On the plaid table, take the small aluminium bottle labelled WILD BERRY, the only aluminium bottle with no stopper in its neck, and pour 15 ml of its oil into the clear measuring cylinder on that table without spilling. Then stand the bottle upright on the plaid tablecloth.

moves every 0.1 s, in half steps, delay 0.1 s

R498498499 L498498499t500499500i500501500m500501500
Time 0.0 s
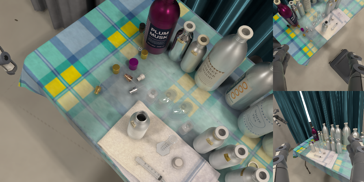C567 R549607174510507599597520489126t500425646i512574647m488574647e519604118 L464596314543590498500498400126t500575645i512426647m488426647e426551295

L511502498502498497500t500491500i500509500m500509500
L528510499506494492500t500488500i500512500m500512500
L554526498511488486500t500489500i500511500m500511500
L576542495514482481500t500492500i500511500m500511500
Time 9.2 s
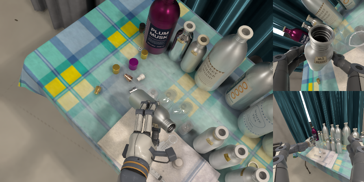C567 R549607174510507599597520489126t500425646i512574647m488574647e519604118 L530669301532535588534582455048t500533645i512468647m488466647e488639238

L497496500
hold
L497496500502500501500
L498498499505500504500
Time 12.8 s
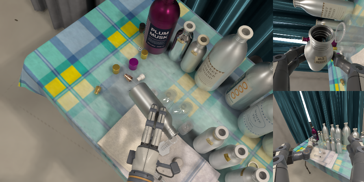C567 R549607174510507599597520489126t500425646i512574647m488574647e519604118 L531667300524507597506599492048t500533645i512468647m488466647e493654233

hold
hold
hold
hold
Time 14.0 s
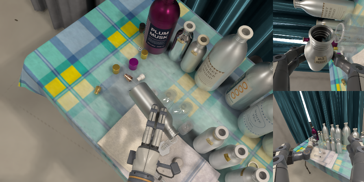C567 R549607174510507599597520489126t500425646i512574647m488574647e519604118 L531667299524505597505600493048t500533645i512468647m488466647e494654233

hold
hold
hold
hold
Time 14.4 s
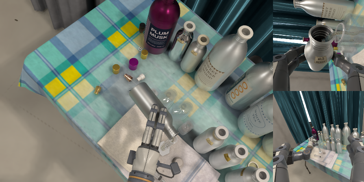C567 R549607174510507599597520489126t500425646i512574647m488574647e519604118 L531667300524505597505600493048t500533645i512468647m488466647e494654233

hold
hold
hold
hold
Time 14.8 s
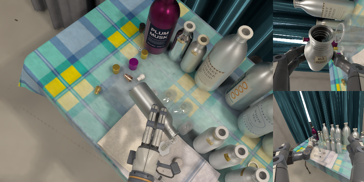C567 R549607174510507599597520489126t500425646i512574647m488574647e519604118 L531667300524505597505600493048t500533645i512468647m488466647e494654233

hold
hold
hold
hold
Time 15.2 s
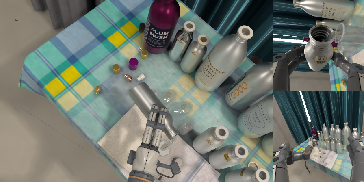C567 R549607174510507599597520489126t500425646i512574647m488574647e519604118 L531667300524505597505600493048t500533645i512468647m488466647e494654233

hold
hold
hold
hold
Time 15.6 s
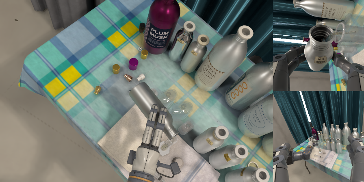C567 R549607174510507599597520489126t500425646i512574647m488574647e519604118 L531667300524505597505600493048t500533645i512468647m488466647e494654233

hold
hold
hold
hold
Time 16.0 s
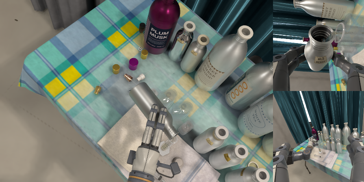C567 R549607174510507599597520489126t500425646i512574647m488574647e519604118 L531667300524505597505600493048t500533645i512468647m488466647e494654233

hold
hold
hold
hold
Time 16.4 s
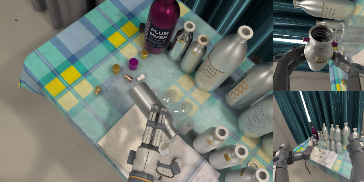C567 R549607174510507599597520489126t500425646i512574647m488574647e519604118 L531667300524505597505600493048t500533645i512468647m488466647e494654233

hold
hold
hold
hold
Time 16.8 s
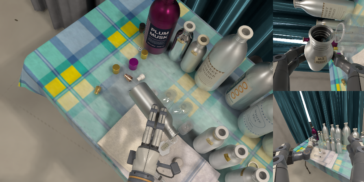C567 R549607174510507599597520489126t500425646i512574647m488574647e519604118 L531667300524505597505600493048t500533645i512468647m488466647e494654233

hold
hold
hold
hold
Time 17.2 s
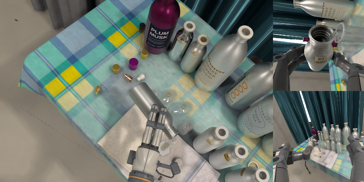C567 R549607174510507599597520489126t500425646i512574647m488574647e519604118 L531667300524505597505600493048t500533645i512468647m488466647e494654233

hold
hold
hold
hold
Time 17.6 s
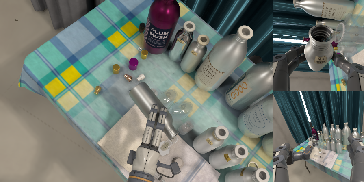C567 R549607174510507599597520489126t500425646i512574647m488574647e519604118 L531667300524505597505600493048t500533645i512468647m488466647e494654233

hold
hold
hold
hold
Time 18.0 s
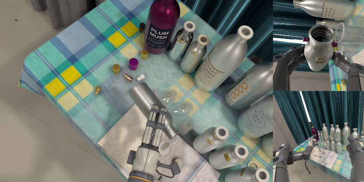C567 R549607174510507599597520489126t500425646i512574647m488574647e519604118 L531667300524505597505600493048t500533645i512468647m488466647e494654233

hold
hold
hold
hold
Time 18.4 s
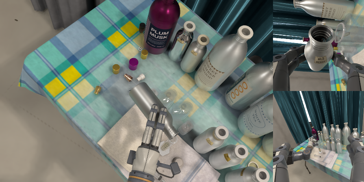C567 R549607174510507599597520489126t500425646i512574647m488574647e519604118 L531667300524505597505600493048t500533645i512468647m488466647e494654233

hold
hold
hold
hold
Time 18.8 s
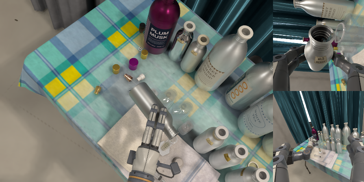C567 R549607174510507599597520489126t500425646i512574647m488574647e519604118 L531667300524505597505600493048t500533645i512468647m488466647e494654233

hold
hold
hold
hold
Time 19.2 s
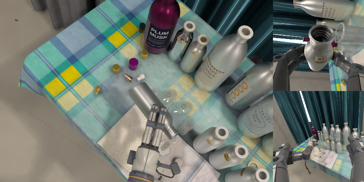C567 R549607174510507599597520489126t500425646i512574647m488574647e519604118 L531667300524505597505600493048t500533645i512468647m488466647e494654233

hold
hold
hold
hold
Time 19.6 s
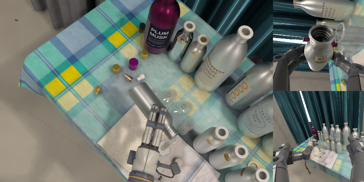C567 R549607174510507599597520489126t500425646i512574647m488574647e519604118 L531667300524505597505600493048t500533645i512468647m488466647e494654233

hold
hold
hold
hold
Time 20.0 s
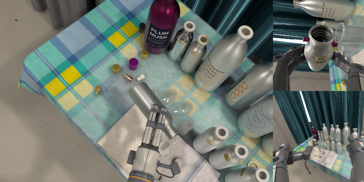C567 R549607174510507599597520489126t500425646i512574647m488574647e519604118 L531667300524505597505600493048t500533645i512468647m488466647e494654233

hold
hold
hold
hold
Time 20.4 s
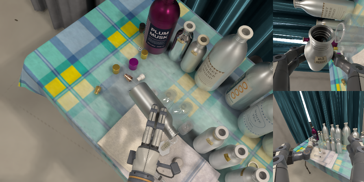C567 R549607174510507599597520489126t500425646i512574647m488574647e519604118 L531667300524505597505600493048t500533645i512468647m488466647e494654233

hold
hold
hold
hold
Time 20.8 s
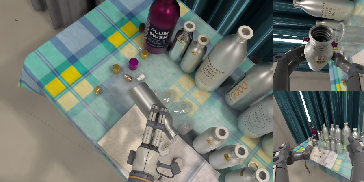C567 R549607174510507599597520489126t500425646i512574647m488574647e519604118 L531667300524505597505600493048t500533645i512468647m488466647e494654233

hold
hold
hold
hold
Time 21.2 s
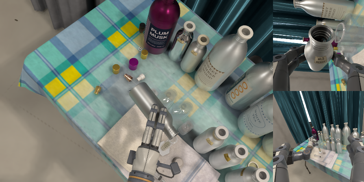C567 R549607174510507599597520489126t500425646i512574647m488574647e519604118 L531667300524505597505600493048t500533645i512468647m488466647e494654233

hold
hold
hold
hold
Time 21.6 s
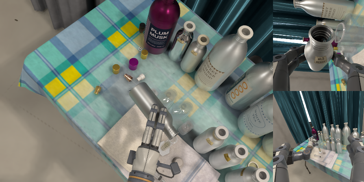C567 R549607174510507599597520489126t500425646i512574647m488574647e519604118 L531667300524505597505600493048t500533645i512468647m488466647e494654233

hold
L497500500489500492500
L497504500476500482500
L496506502471500476500
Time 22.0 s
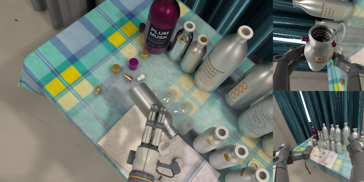C567 R549607174510507599597520489126t500425646i512574647m488574647e519604118 L531668300525510596509599488048t500533645i512468647m488466647e494653233

L497506500471500476500
L497506500470500477500
L497506500470500477500
L495504504470500477500
